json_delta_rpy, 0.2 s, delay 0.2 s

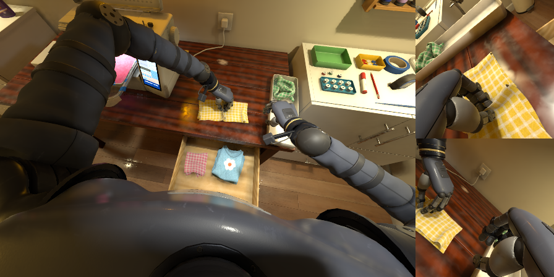R 464 -161 327, 38 11 -92, 88 27 39, 22, tips 15 28 125, 21 66 125, 4 66 125, -13 66 122, -28 68 109. L 547 16 221, 0 -1 -100, -6 100 -1, 1, tips 17 -39 124, 21 -55 126, 4 -54 125, -13 -55 121, -28 -58 110. Base. Camera 109 11 803, 41 8 -91, 19 -98 0

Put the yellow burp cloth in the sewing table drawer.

{"left": {"position": {"x": 0.5, "y": 0.0, "z": 7.8}, "grip": 0.00}}
